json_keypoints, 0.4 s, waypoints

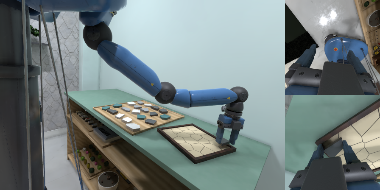R 37 -834 808, 0 1 -100, 0 100 1, 58. L 321 225 707, 0 0 -100, 0 -100 0, 94. Base. Camera -563 -367 1133, 97 -8 -23, -6 -99 11
{"right": {"points": [36.1, -834.5, 928.4, 36.6, -872.6, 808.2, 36.7, -794.7, 808.7]}, "left": {"points": [320.9, 225.2, 826.6, 320.9, 168.2, 706.6, 320.9, 282.2, 706.6]}, "base": [0.0, 0.0, 0.000]}

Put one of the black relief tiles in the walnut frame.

{"right": {"points": [29.1, -836.6, 925.1, 27.7, -871.3, 805.2, 30.9, -802.4, 805.0]}, "left": {"points": [321.3, 225.3, 826.4, 321.3, 168.3, 706.4, 321.3, 282.3, 706.4]}, "base": [0.2, 0.1, 0.000]}
